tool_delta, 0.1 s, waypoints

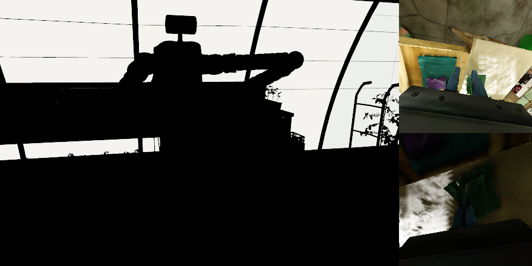R 75 427 1329, 5 100 1, 99 -5 15, 3. L 265 309 1552, -3 93 -35, 21 -34 -92, 26. Base. Camera 1282, 0 23 97, 100 -1 0

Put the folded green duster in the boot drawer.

R500507486500500500497 L500500500 B500500500
